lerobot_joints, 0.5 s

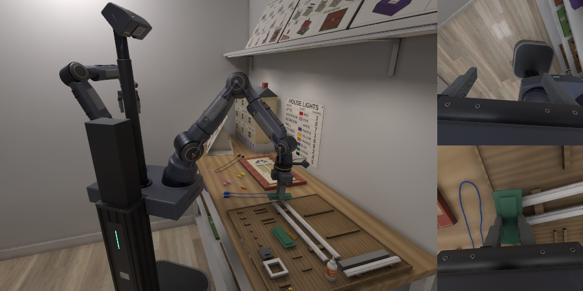R joints 43 26 -55 102 35 50 -47, 109 -598 947, 8 5 -100, -91 -40 -9, 25. L joints -6 -9 -4 99 -21 91 2, 322 310 1231, 0 0 -100, 0 -100 0, 110. Torso joints 587. Base. Camera -807 -672 1471, 89 34 -32, 34 -94 -3
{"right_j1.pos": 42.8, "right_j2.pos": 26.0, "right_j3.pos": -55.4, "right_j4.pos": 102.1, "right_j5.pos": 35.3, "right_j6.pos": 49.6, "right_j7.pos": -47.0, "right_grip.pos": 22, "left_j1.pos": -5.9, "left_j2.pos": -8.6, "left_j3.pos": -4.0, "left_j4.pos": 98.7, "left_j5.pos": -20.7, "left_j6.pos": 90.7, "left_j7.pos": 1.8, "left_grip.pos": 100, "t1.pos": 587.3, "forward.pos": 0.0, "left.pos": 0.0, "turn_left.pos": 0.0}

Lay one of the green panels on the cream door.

{"right_j1.pos": 31.2, "right_j2.pos": 26.7, "right_j3.pos": -53.2, "right_j4.pos": 102.1, "right_j5.pos": 28.5, "right_j6.pos": 47.1, "right_j7.pos": -51.2, "right_grip.pos": 0, "left_j1.pos": -5.8, "left_j2.pos": -8.6, "left_j3.pos": -4.1, "left_j4.pos": 99.0, "left_j5.pos": -20.7, "left_j6.pos": 90.3, "left_j7.pos": 1.8, "left_grip.pos": 100, "t1.pos": 589.1, "forward.pos": -0.1, "left.pos": 0.0, "turn_left.pos": 0.0}
